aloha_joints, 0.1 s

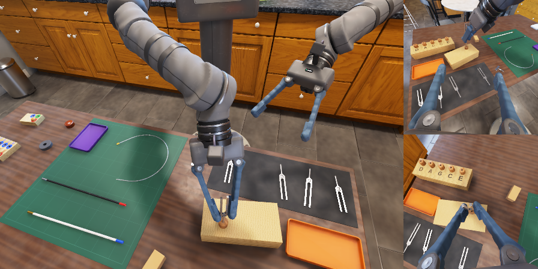R joints 84 6 -96 46 -130 63 -155, 818 -45 119, 57 7 -82, 14 -99 2, 14. L joints 84 54 -99 111 -135 28 -159, 625 111 175, 60 -59 -54, -74 -66 -10, 124. Camera 991 -71 557, -67 -2 -74, 3 100 -5
[1.458, 0.938, -1.735, 1.935, -2.360, 0.481, -2.779, 1.00, 1.465, 0.110, -1.670, 0.811, -2.274, 1.092, -2.712, 0.11]

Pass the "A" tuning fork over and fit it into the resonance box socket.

[1.458, 0.938, -1.735, 1.934, -2.360, 0.481, -2.779, 1.00, 1.458, 0.107, -1.672, 0.805, -2.278, 1.084, -2.707, 0.00]
